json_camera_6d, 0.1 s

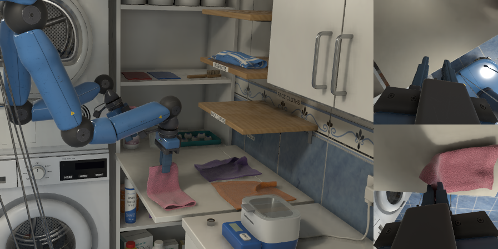R -75 149 1741, -9 93 36, 45 37 -82, 7. L -215 44 1967, 44 88 19, -38 37 -85, 29. Base. Camera 677, 3 -97 -25
{"right": {"position": [-0.075, 0.149, 1.741], "rotation": [0.889, -0.088, 0.450, 0.449, 0.365, -0.815], "gripper": 0.007}, "left": {"position": [-0.215, 0.044, 1.967], "rotation": [0.814, -0.297, -0.499, -0.382, 0.373, -0.846], "gripper": 0.029}, "base": [0.000, 0.000, 0.000]}

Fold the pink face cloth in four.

{"right": {"position": [-0.065, 0.150, 1.724], "rotation": [0.888, -0.080, 0.452, 0.435, 0.463, -0.772], "gripper": 0.005}, "left": {"position": [-0.215, 0.044, 1.967], "rotation": [0.813, -0.298, -0.501, -0.383, 0.373, -0.845], "gripper": 0.029}, "base": [0.000, 0.000, 0.000]}
